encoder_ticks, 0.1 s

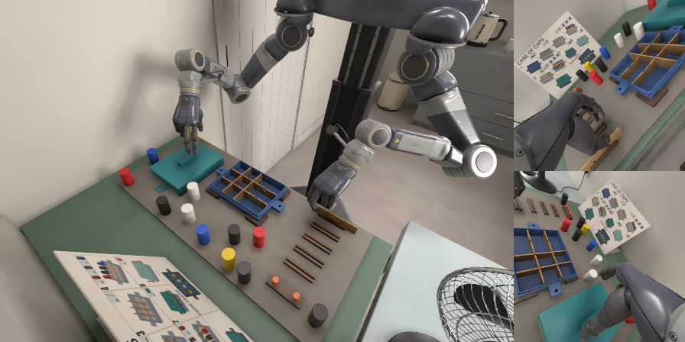R joints 56 44 -46 98 55 -92 -25, 497 -276 171, 0 -1 -100, 82 58 0, 96, tips 15 -12 123, 23 106 124, 6 106 125, -10 40 66, -21 39 59. L joints 74 45 -108 124 22 -71 38, 399 137 87, 2 -3 -100, -96 27 -2, 31, tips 15 -24 124, 24 -70 126, 6 -69 125, -10 -40 66, -22 -39 59. Torso joints 598. Base. Camera 888 269 656, -57 -43 -70, -62 79 2
2691,2547,1524,3165,2679,996,1765,96,15,-12,123,23,106,124,6,106,125,-10,40,66,-21,39,59,2892,2562,825,3462,2298,1241,2477,31,15,-24,124,24,-70,126,6,-69,125,-10,-40,66,-22,-39,59,598,0,0,2048

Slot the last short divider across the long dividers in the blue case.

2690,2548,1524,3164,2678,997,1765,96,15,-12,123,23,106,124,6,106,125,-10,40,67,-21,39,59,2997,2554,761,3486,2220,1199,2557,31,15,-24,124,24,-70,125,6,-69,125,-10,-40,66,-21,-39,59,599,0,0,2048
